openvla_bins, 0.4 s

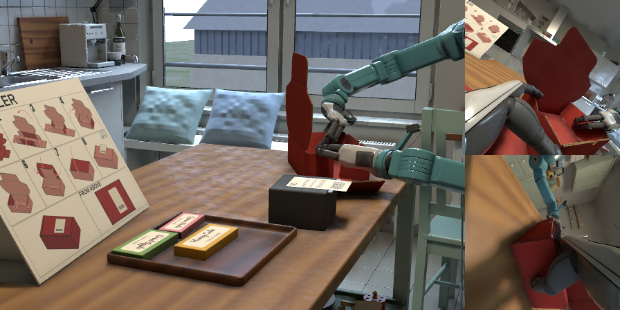R 235 -16 1809, -52 84 -13, 22 -2 -98, 27, tips 15 25 124, 21 67 125, 4 67 125. L 269 0 1601, -7 1 100, 99 11 7, 96, tips 13 24 118, 25 -106 124, 15 -109 124. Base. Camera 1253, 0 -98 -21

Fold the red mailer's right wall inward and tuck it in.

128 128 128 128 128 128 64 128 128 128 128 128 128 128 128 128 128 128 128 128 128 128 255 128 127 129 128 128 128 128 128 128 128 128 128
